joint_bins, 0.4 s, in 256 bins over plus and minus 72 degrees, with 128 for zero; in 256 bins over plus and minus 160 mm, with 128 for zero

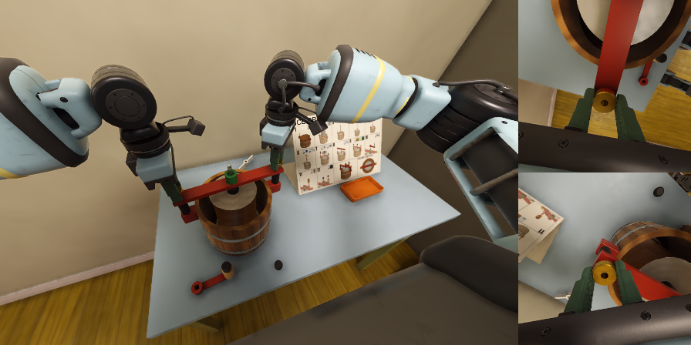R joints 125 37 -85 99 -84 98 -167, 518 -175 245, 0 0 -100, -76 65 -1, 29. L joints 129 25 -91 99 100 -92 169, 491 81 246, 0 0 -100, -100 -9 0, 29. Torso joints 386. Base. Head -18 45. Camera 200 -25 551, 67 -21 -71, -30 -95 0

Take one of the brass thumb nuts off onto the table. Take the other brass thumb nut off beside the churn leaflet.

128 128 129 128 128 129 123 51 128 128 128 127 129 127 133 49 128 128 128 128 128 128
